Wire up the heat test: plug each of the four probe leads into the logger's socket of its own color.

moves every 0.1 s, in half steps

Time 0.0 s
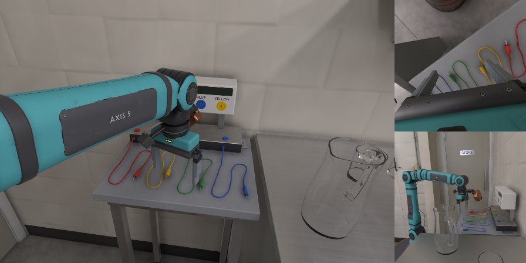C530 R486597366500600500413500548110

R499498498
R498498499
R494498500500496500500
R485498506502484499500
R474498511504464499500
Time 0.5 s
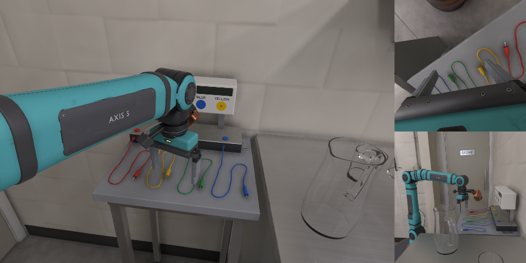C530 R484597367500600500410500544110

R462498519506436498500
R451496526510406497484
R444496530512384499500
R440496531513368501477
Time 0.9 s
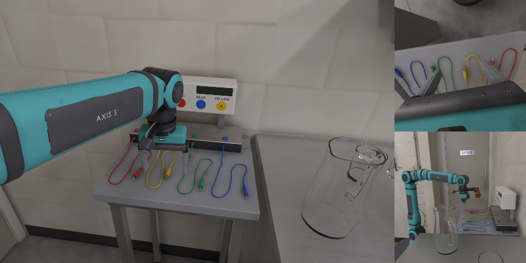C530 R477597371500600505400500495084

R436498530514360505500
R436498530512356507484
R435500528511354509500
R435500528510354512484
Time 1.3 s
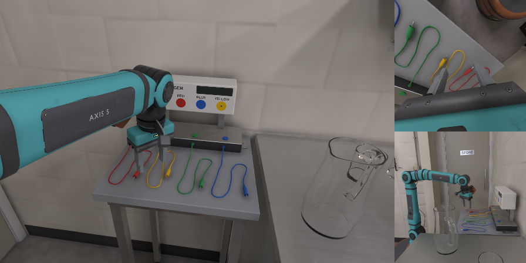C530 R468597375493599508426500433061

R435502526506354513500
R434502524504354513487
R437506521502354514500
R445506517498356515500
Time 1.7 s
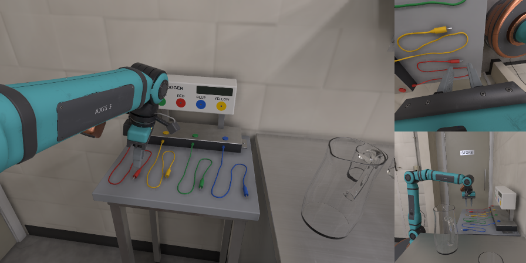C530 R457598380481598499507500400032

R456506512496356516500
R472506504494358514500
R485506498493372512500
R495508495492390508497
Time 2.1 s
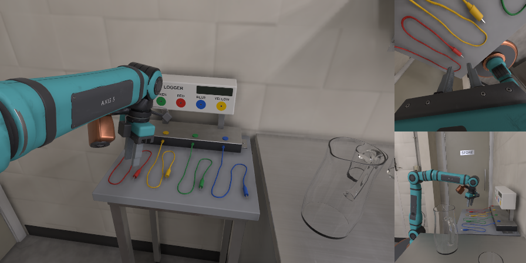C530 R452599381482597481573500432032

R498508494493420504500
R501510496494448502500
R501510496
R501508498498488501500
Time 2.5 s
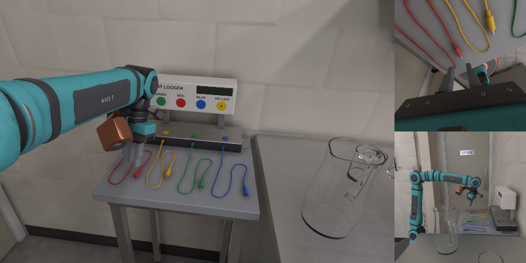C530 R452601381487596474590500456029

R501506498
R501504498
hold
R499500498
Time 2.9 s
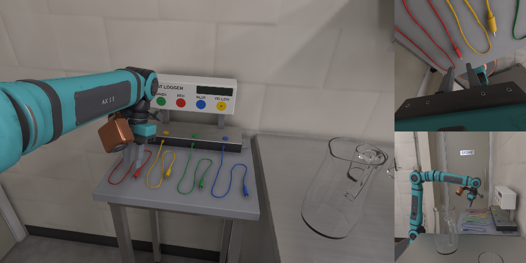C530 R452602381488596473590500457029

R499500498
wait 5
R501496496
R501494496
hold
